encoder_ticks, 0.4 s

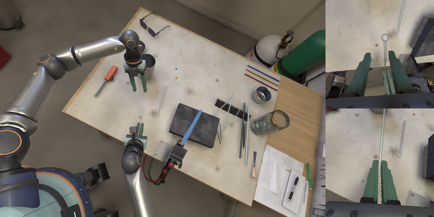R joints 65 -5 -86 84 -141 51 30, 428 248 850, 37 65 -66, 90 -42 8, 5. L joints 58 64 -42 74 -83 98 68, 471 398 904, 5 -43 -90, 87 -43 26, 36. Torso joints 288. Camera 340 54 1644, 25 28 -93, 93 -34 15
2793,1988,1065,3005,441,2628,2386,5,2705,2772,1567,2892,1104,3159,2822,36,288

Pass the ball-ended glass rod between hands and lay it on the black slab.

2792,1988,1065,3006,439,2629,2387,0,2698,2732,1552,2861,1079,3128,2818,26,288
